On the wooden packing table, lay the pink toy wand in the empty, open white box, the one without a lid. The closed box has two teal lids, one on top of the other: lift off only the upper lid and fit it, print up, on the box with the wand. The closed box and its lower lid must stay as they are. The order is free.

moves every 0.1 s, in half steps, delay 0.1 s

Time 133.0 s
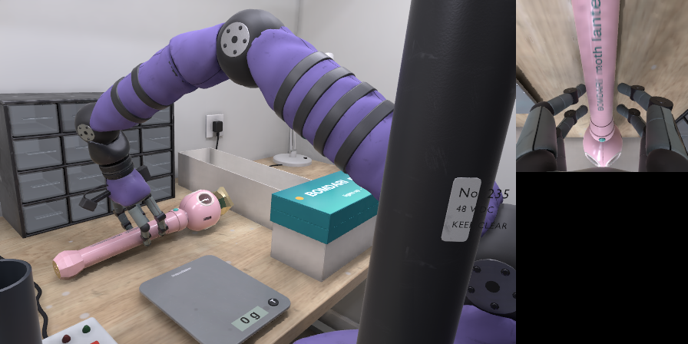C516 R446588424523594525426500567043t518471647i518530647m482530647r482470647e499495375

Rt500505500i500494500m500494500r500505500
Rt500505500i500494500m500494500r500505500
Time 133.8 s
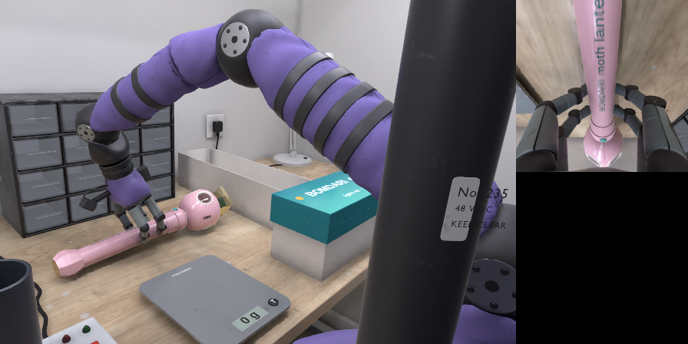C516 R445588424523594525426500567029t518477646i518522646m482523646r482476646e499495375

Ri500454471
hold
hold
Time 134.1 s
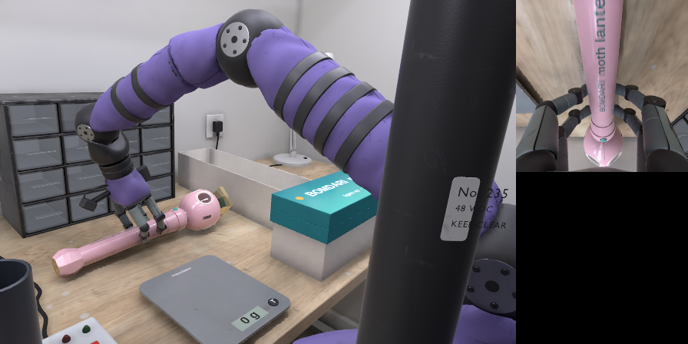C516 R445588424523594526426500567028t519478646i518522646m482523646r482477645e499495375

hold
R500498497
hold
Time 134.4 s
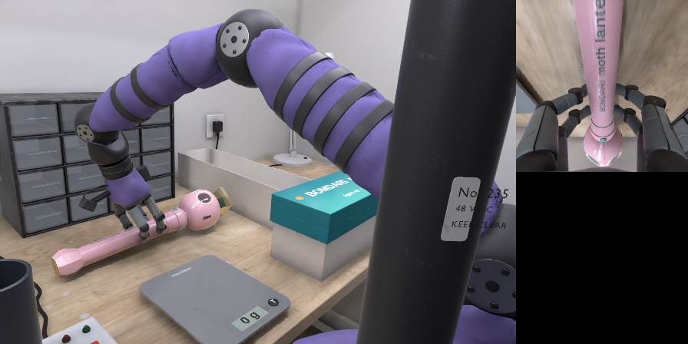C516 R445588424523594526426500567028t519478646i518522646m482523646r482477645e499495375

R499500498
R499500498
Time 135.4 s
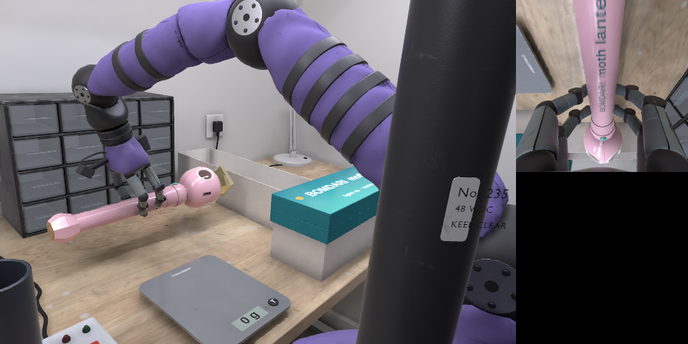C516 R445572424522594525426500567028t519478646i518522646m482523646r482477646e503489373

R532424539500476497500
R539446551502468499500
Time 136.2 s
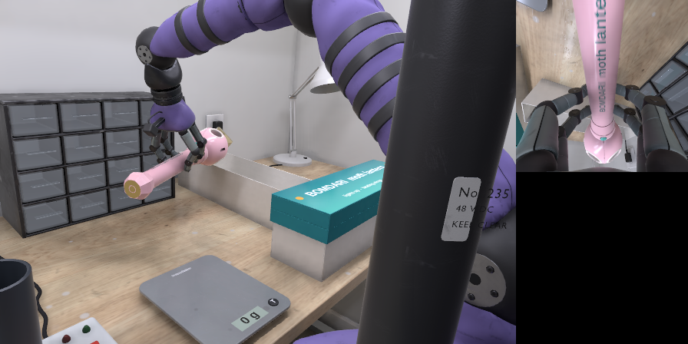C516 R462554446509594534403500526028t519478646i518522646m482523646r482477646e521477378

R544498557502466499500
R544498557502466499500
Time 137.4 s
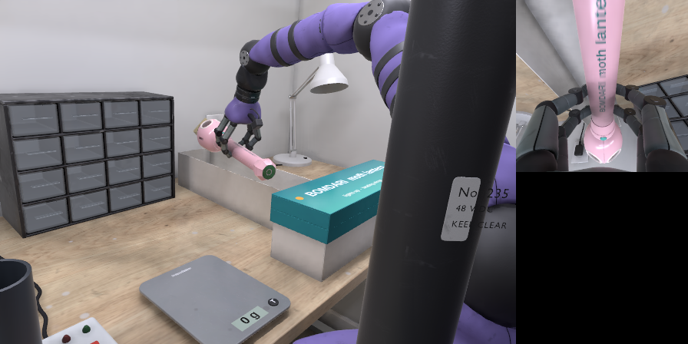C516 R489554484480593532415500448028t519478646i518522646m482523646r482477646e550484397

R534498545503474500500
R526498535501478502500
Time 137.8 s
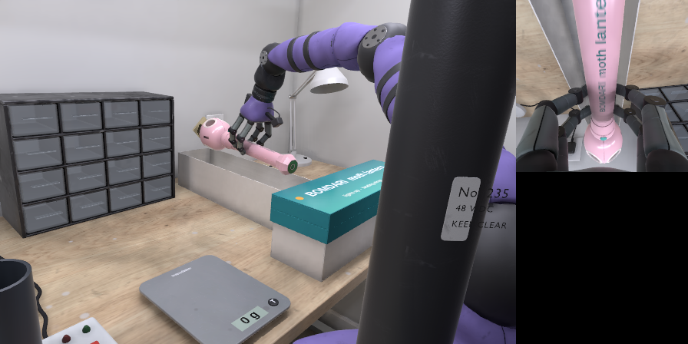C516 R496554494474593528426500433028t519478646i518522646m482523646r482477646e554493404

R505498506
hold
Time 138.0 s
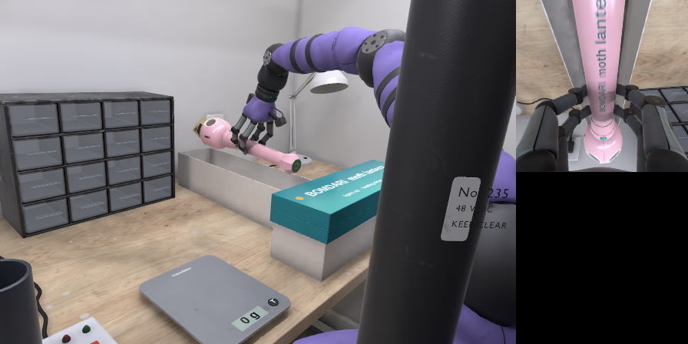C516 R497554495473592527428500431028t519478646i518522646m482523646r482477646e555495406

hold
hold
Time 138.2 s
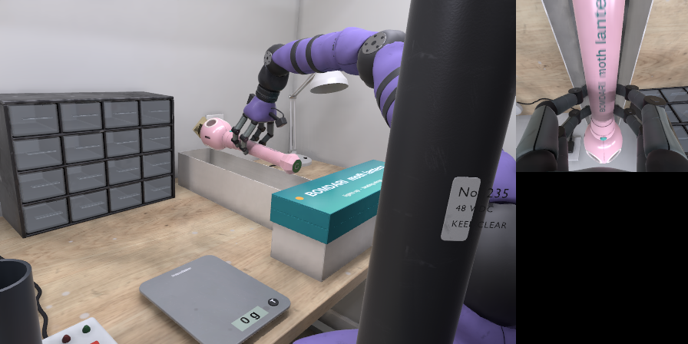C516 R497554495473592527428500430028t519478646i518522646m482523646r482477646e555495406

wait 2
R498496501
hold
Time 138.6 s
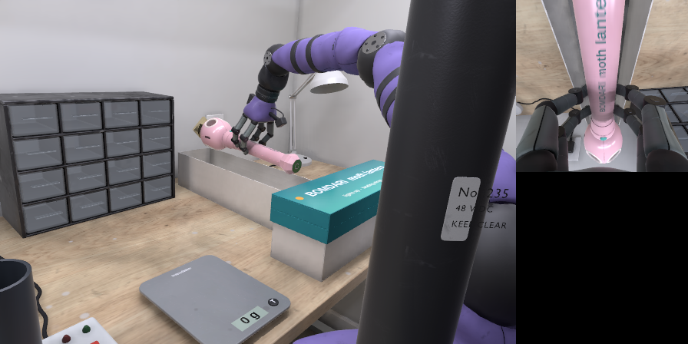C516 R497554495473592527428500431028t519478646i518522646m482523646r482477646e555495406

hold
hold
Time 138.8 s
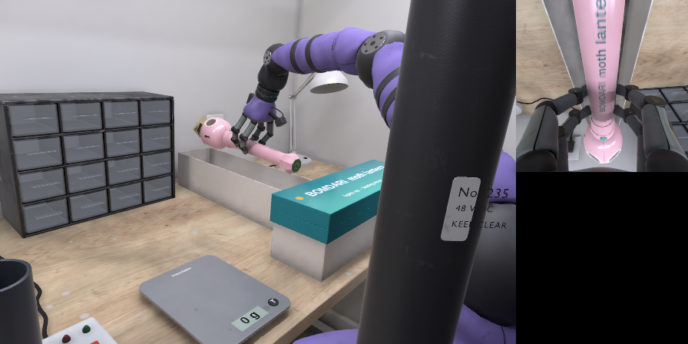C516 R497554495473592527428500431028t519478646i518522646m482523646r482477646e555495406

R500522500
R500548500
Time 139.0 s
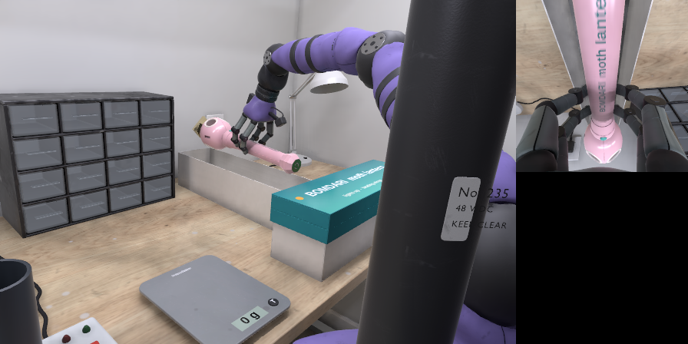C516 R497554495473592527428500431028t519478646i518522646m482523646r482477646e555495406

R500564500
R500566500
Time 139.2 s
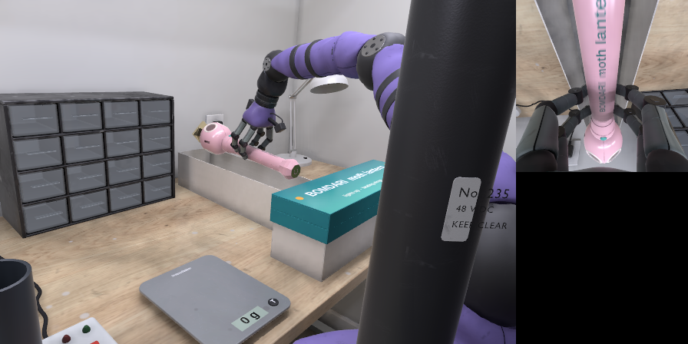C516 R497559495473593527428500431028t519478646i518522646m482523646r482477646e555497407

R500568500
R500568500
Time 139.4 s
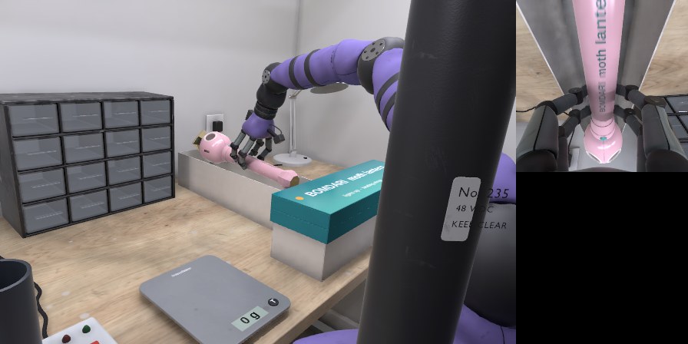C516 R496565495473592527428500431028t519478646i518522646m482523646r482477646e556498408

R502560499
R502554499
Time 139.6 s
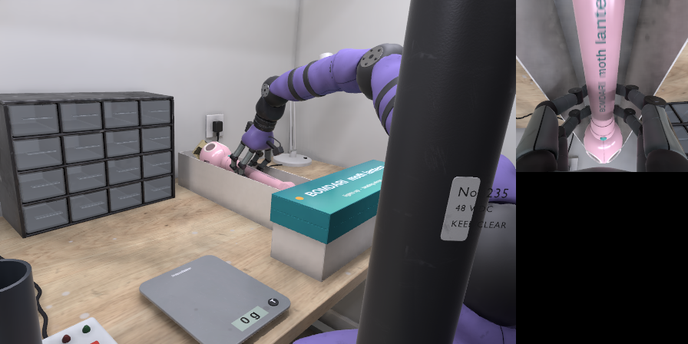C516 R496575495473592527428500431028t519478646i518522646m482523646r482477646e556501409

R502544499
R499536498
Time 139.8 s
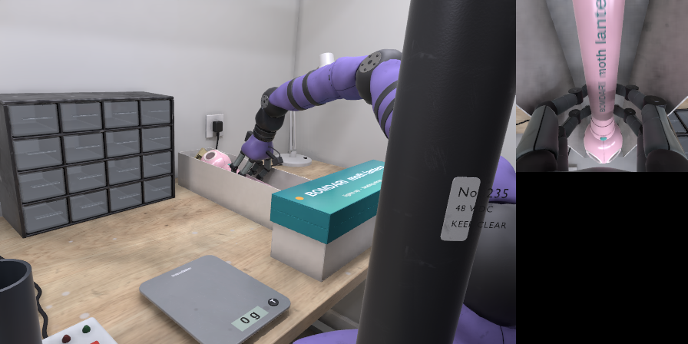C516 R497579495473592527428500431028t519478646i518522646m482523646r482477646e557503410

R500524500
R500516500t500533483i500453470
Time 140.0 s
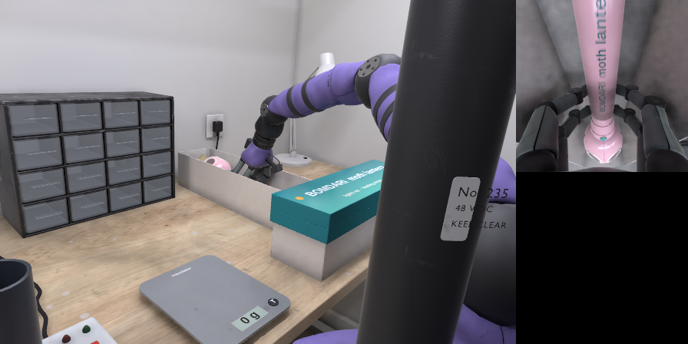C516 R496585495473592527428500431028t519478646i518522646m482523646r482477646e557505411

R502508499
hold
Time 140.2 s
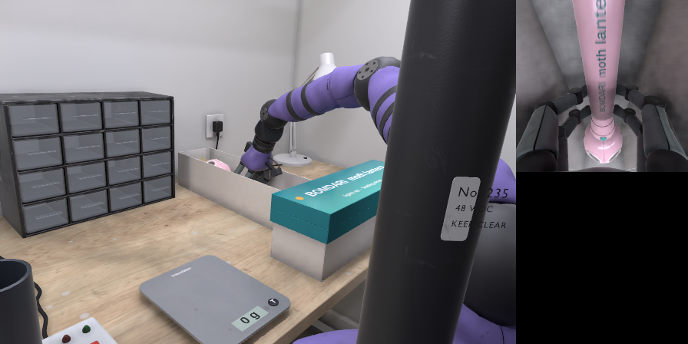C516 R496587495473592527428500431028t519478646i518522646m482523646r482477646e556506411

hold
R500500500t499526488i500463480m500462481r500537481
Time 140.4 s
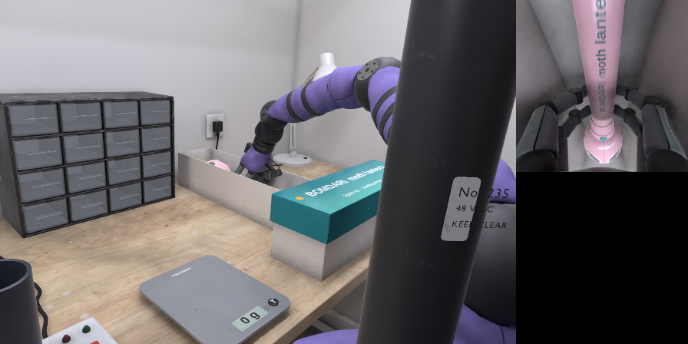C516 R497588495473592527428500431027t519478646i518522646m482523646r482477646e557506411

Rt500509497i500486496m500486496r500514496
Rt500499500i500500501m500500501r500500501
Rt500499500i500501500m500501500r500499500
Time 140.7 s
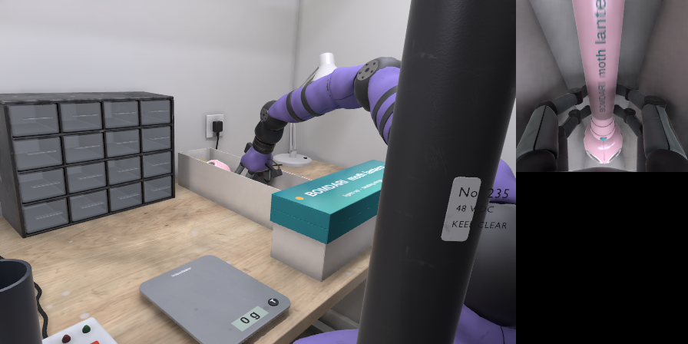C516 R497587495473592527428500431029t518478646i518522646m482523646r482477646e557506411

Rt500499500i500501500m500501500r500499500
R500502500t500499500i500501499m500501499r500499499
Rt500497500i500502500m500502500r500497500
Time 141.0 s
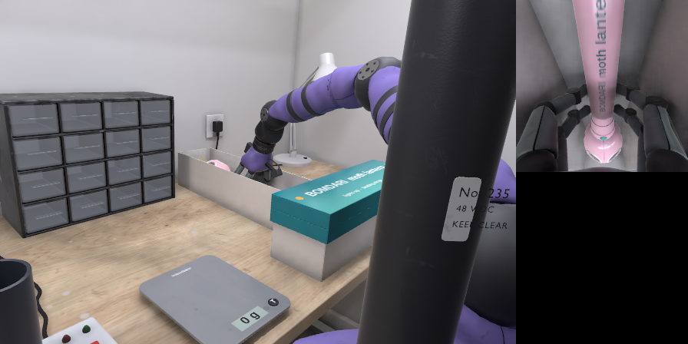C516 R497587495473592528428500431033t519475646i518525647m482525647r482475646e557505411

Rm500503500
Rt500499500m500502500r500498500
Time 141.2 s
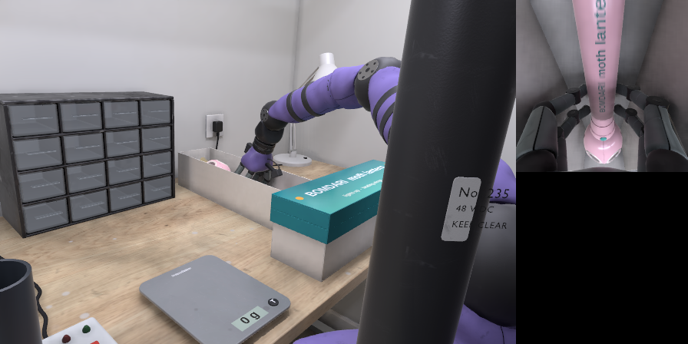C516 R497588495473592528428500431035t519474646i518525646m482526646r482474646e557506411

Ri500501500
R500494500i500502500
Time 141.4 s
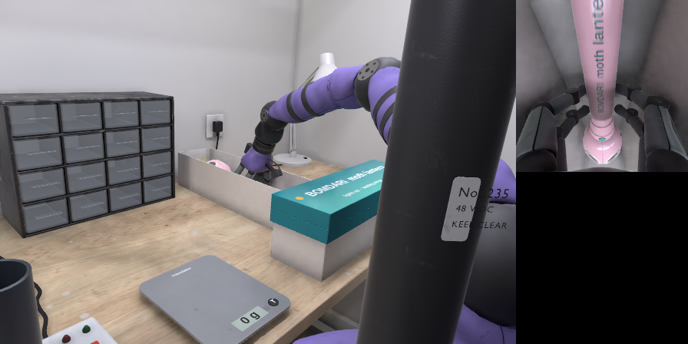C516 R497588495473592528428500431037t519473646i518526647m482528647r482472646e557506411

R500474500t500499500i500502500m500501500
R500446500i500502500
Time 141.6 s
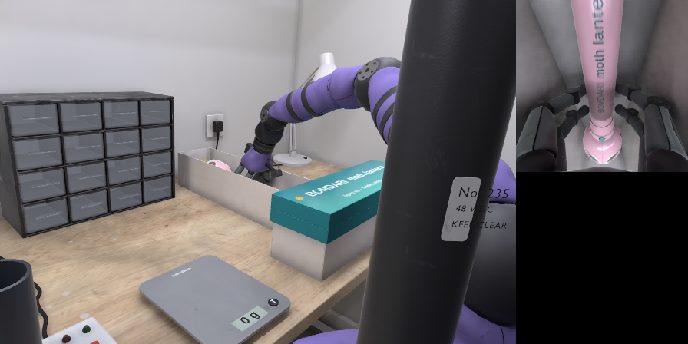C516 R497587495473592528428500431037t519473646i518527647m482528647r482472646e557506411

R500420500
R500402500t500499501e503470485
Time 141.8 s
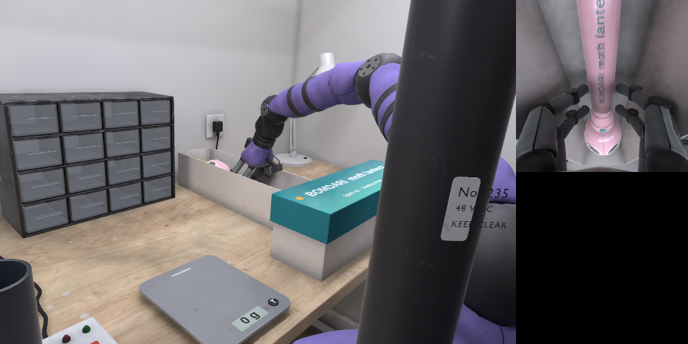C516 R497582495473592528428500431039t519472646i518528647m482528647r482472646e557503410

R502396496e502468483
R509400492500506500500r500499501e501462479
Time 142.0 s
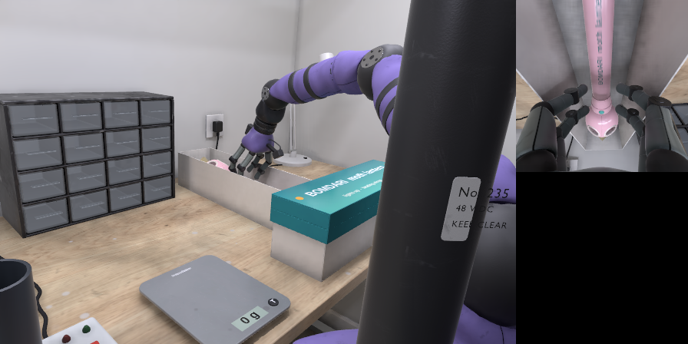C516 R496571495473592528428500431040t519472646i518529647m482529647r482472646e557500408

R521422478499518498500
R538448464497528497500
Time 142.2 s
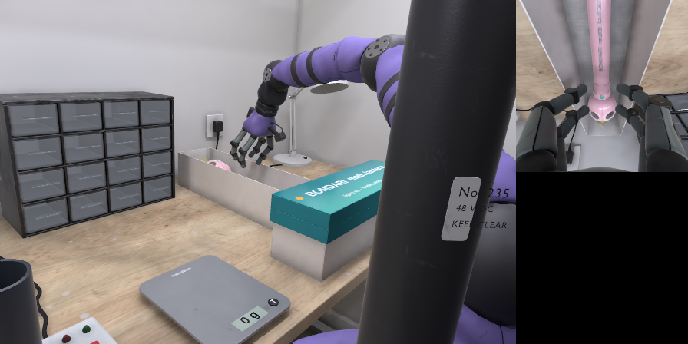C516 R497560495474592528427500432041t519471647i518529647m482529647r482471646e557496406

R547470457499534498500
R549486455497536500500
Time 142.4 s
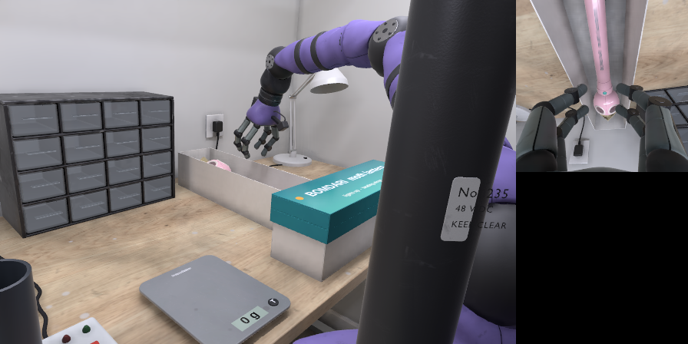C516 R501554491478593530420500440041t519471647i518529647m482529647r482471647e559488401

R546492455496536498500
R546490458496536498500
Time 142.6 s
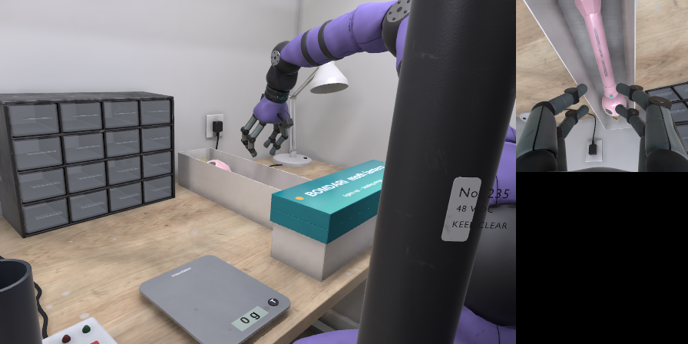C516 R507553486482593533412500452041t519471647i518529647m482529647r482471647e561481396

R547490457497536500500
R547490457496536498500
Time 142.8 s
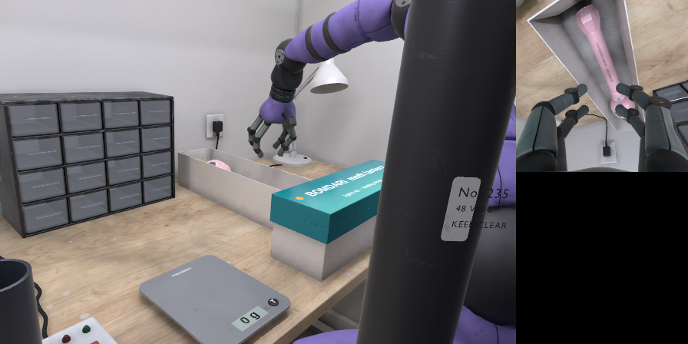C516 R512552481487593534407500464041t519471647i518529647m482529647r482471647e562476391

R547490457496536498500
R547492457496536498500
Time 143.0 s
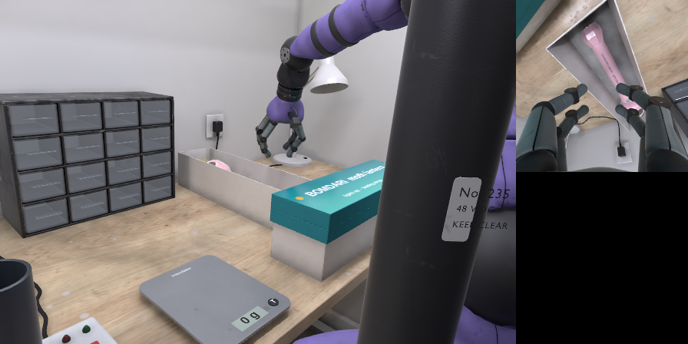C516 R518551477492594534403500477041t519471647i518529647m482529647r482471647e563471385

R547492457497536500500
R546490458497536500500
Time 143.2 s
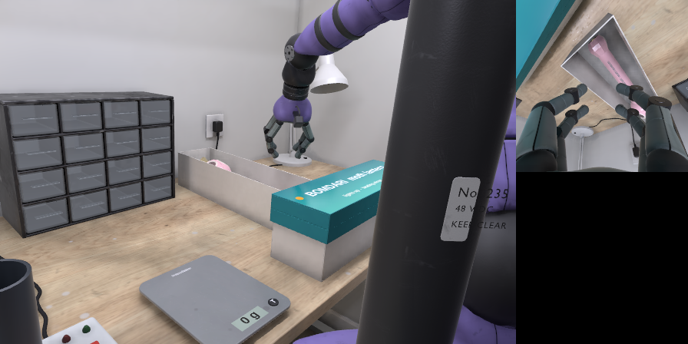C516 R523550472497594534400500491041t519471647i518529647m482529647r482471647e563467380

R547490457497536500500
R547490457496536501500
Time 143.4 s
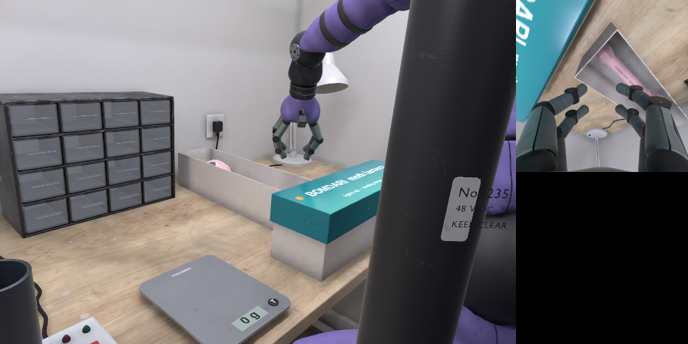C516 R528549467502594533400500505041t519471647i518529647m482529647r482471647e562464376

R546490458496536501500
R548492458494536499500
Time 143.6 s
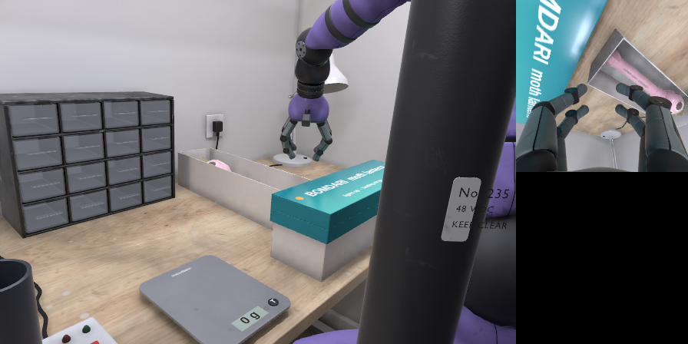C516 R533548462505595532402499519041t519471647i518529647m482529647r482471647e562461371

R547492457497536500500
R547490459497536500500
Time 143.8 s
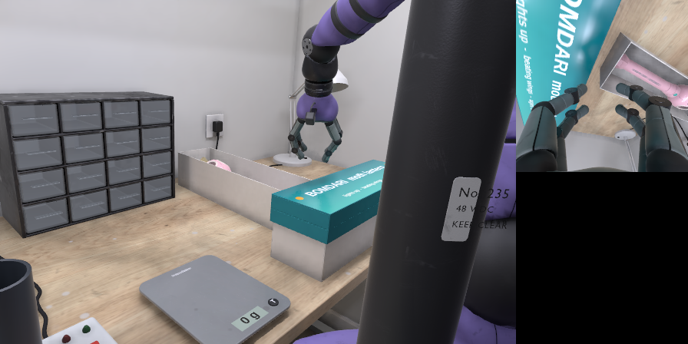C516 R539547458510595529405500532041t519471647i518529647m482529647r482471647e562459367

R544490459496534501500
R544492462496534501500
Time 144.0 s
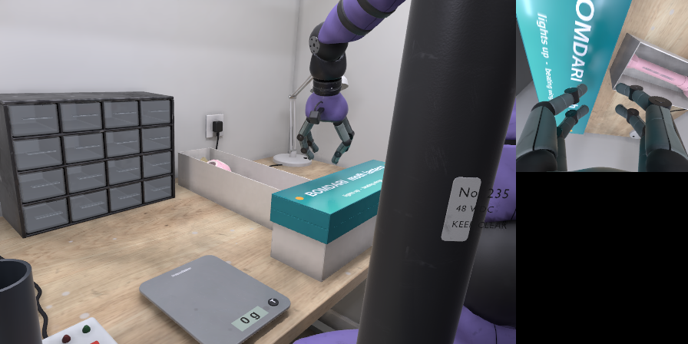C516 R544546453513595527411500545041t519471647i518529647m482529647r482471647e562457363

R539492466498530501500
R531494472498524501500
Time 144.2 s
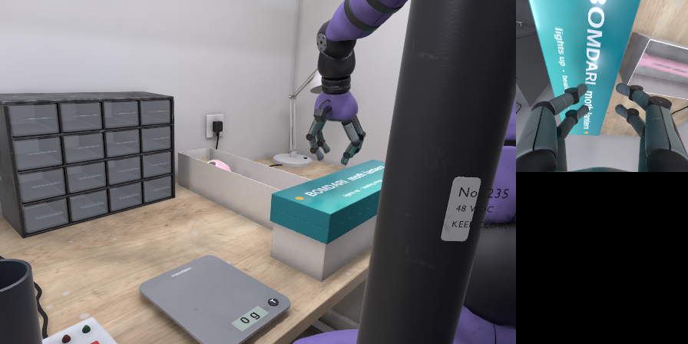C516 R549545449516596524417500556041t519471647i518529647m482529647r482471647e563456360

R522496480497516500500
R514498489497510500500
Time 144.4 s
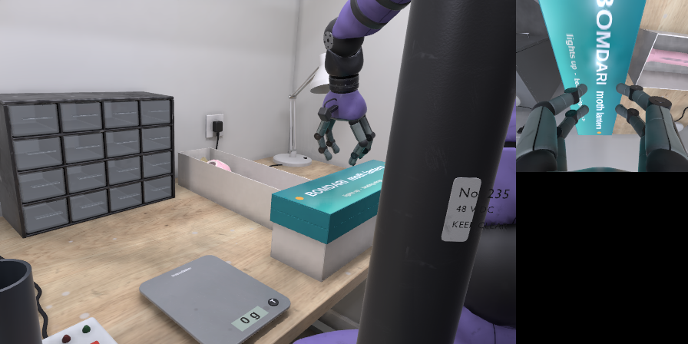C516 R552545446517596522422499562041t519471647i518529647m482529647r482471647e563455357

R508498494
R503500497500502500500
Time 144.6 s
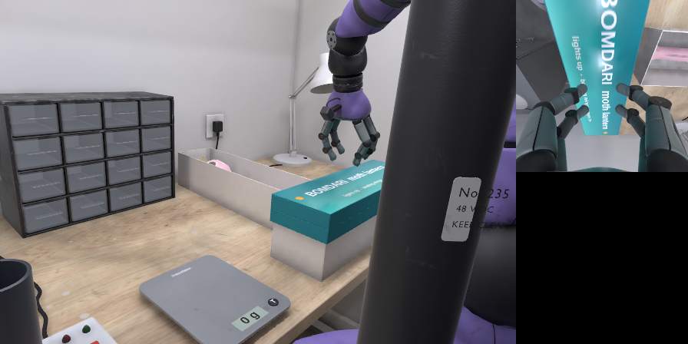C516 R554544444518596521425500566041t519471647i518529647m482529647r482471647e563455356

hold
hold
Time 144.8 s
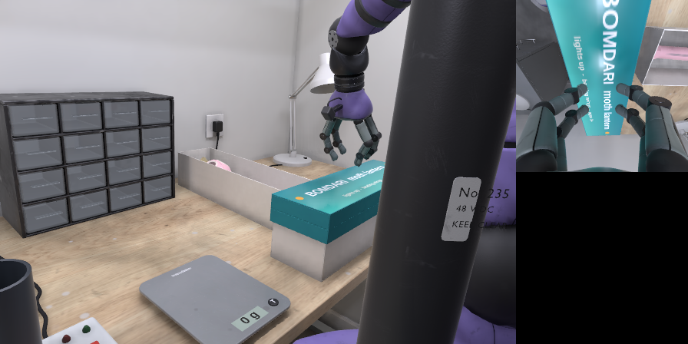C516 R555544444519596520426500568041t519471647i518529647m482529647r482471647e563455356

Rt500499500i500501500m500501500
R500498500t500488502i500512502m500512502r500489502
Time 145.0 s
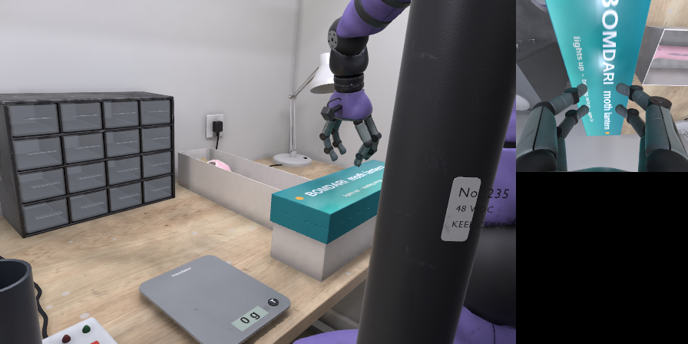C516 R555544444519596520426500568041t519471647i518529647m482529647r482471647e563455356

Rt500464500i500536500m500536500r500464500
Rt500443490i500557491m500556491r500441490
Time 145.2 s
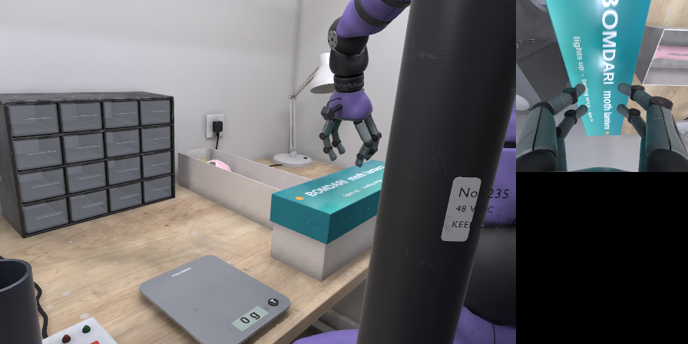C516 R555544444519596520426500568055t519464648i518535648m482535648r482465648e563455356

Rt500444479i500559481m500560480r500441480
Rt500463480i500541480r500460480
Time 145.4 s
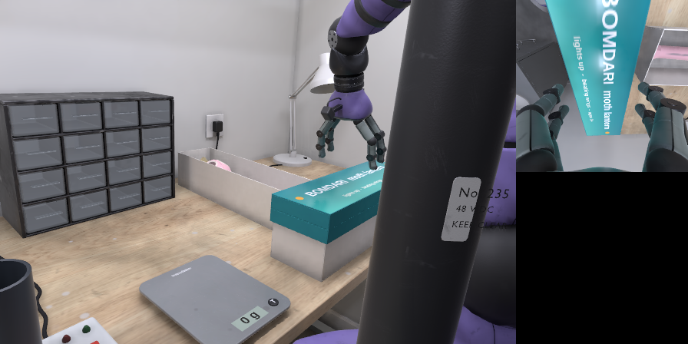C516 R555544444519596520426500568126t519425644i518572645m482572645r482426645e563455356

Rm500521487
Rt500492494
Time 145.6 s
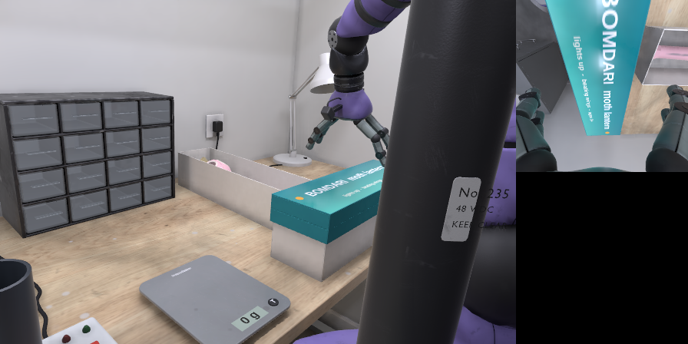C516 R555544444519596520426500568126t519408635i518598632m482598632r482402632e563455356

Rt500494493
hold
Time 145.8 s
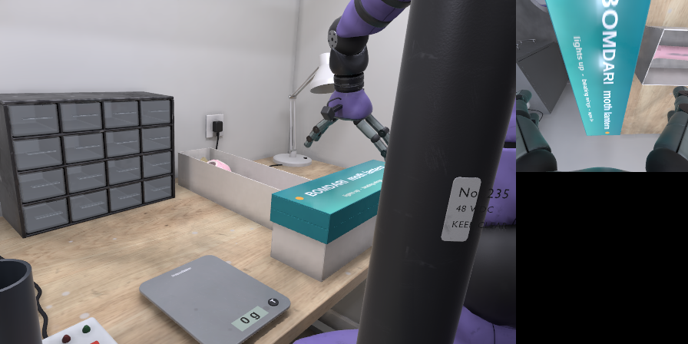C516 R555544444519596520426500568126t519401630i518600630m482602629r482399630e563455356

R500502500t499500500i500498501m500498501r500502501
R500516500t500506505i500494503m500494503r500506503
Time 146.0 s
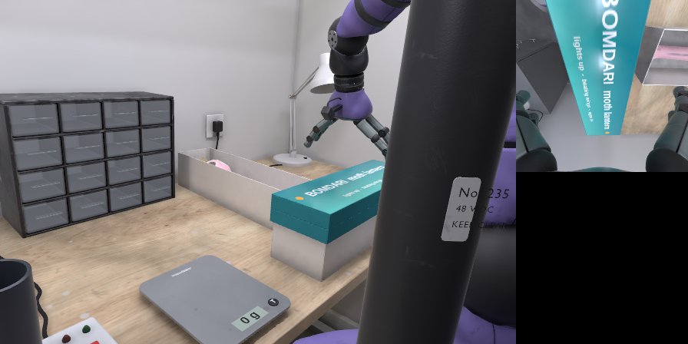C516 R555544444519596520426500568126t519400628i518600630m482602629r482399630e563455356

R502536499i500494503m500494503r500506503
R502552499i500494503m500494503r500506503
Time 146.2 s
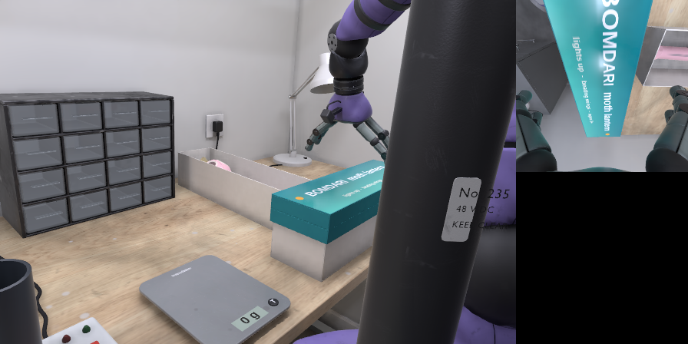C516 R555546444519596520426500568126t518401629i518597632m482599631r482403632e563455356

R502558499t500504504i500494504m500495504r500506504
R500554500t500504503i500494504m500494504r500506504
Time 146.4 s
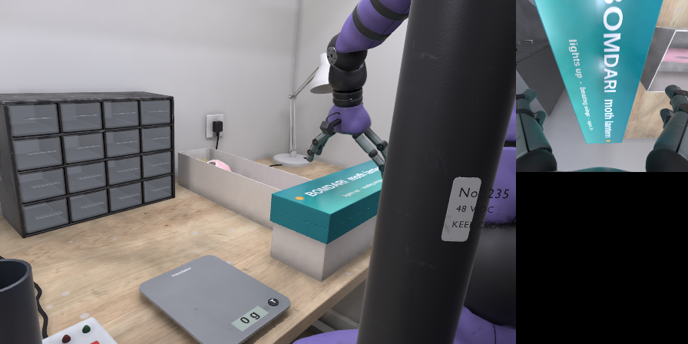C516 R555553444519596520426500568126t519406633i518592634m482593634r482408634e563456358

R500546500t500504504
R499538498t500505504i500496503m500495503r500504503
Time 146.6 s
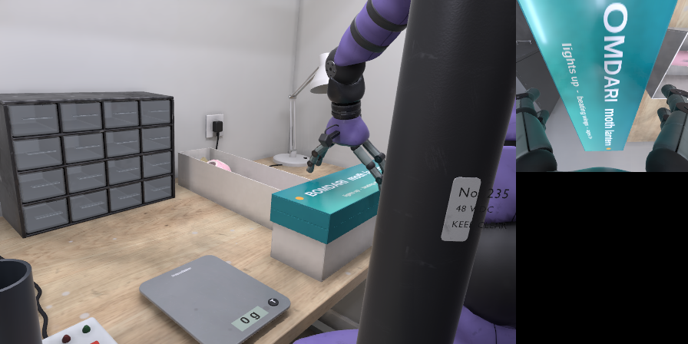C516 R555559444519596520426500568126t519409635i518588637m482590637r482411637e563457361

R500528500i500497503m500495504r500504503
R500516500t500505504i500497503
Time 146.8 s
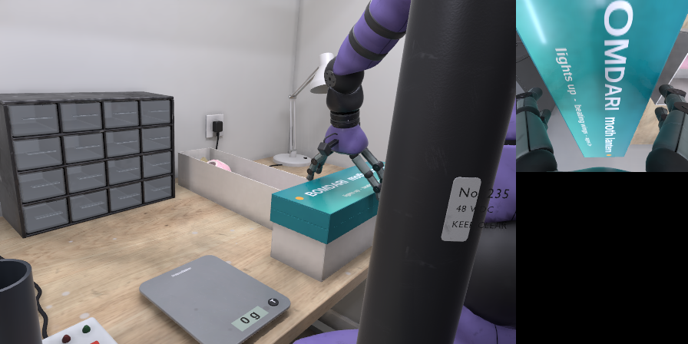C516 R555562444519596520426500568126t519411637i518587638m482588638r482413638e563458363

Rt500505503i500496503m500495503r500504503
Rt500505504i500494504m500494504r500504503
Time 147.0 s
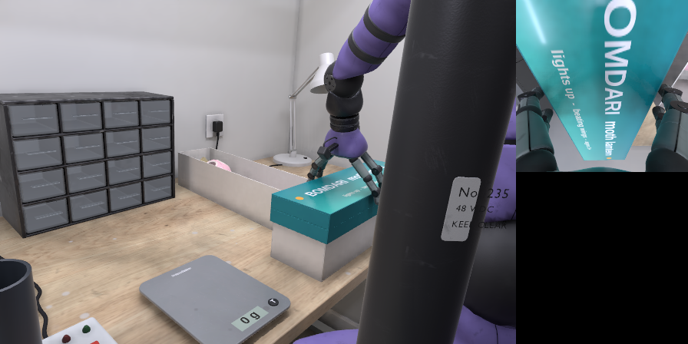C516 R555564444519596520426500568126t519414640i518585640m482585640r482415640e563458364

Rt500505503i500494504m500494504r500504503
Rt500504502i500494503m500495503r500505503
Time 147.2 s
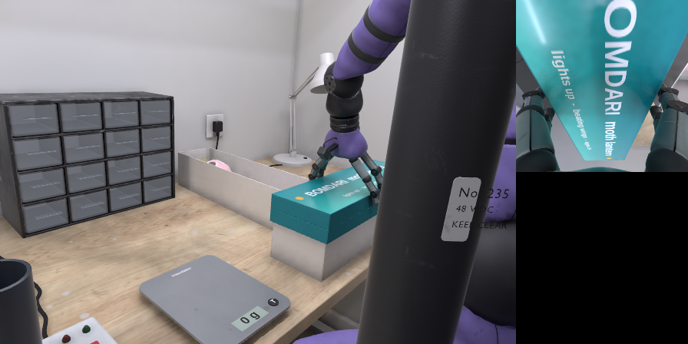C516 R555564444519596520426500568126t519417642i518582643m482582642r482418642e563458364

Rt500505502i500493503m500494503r500506503
Ri500499501m500494503r500506503
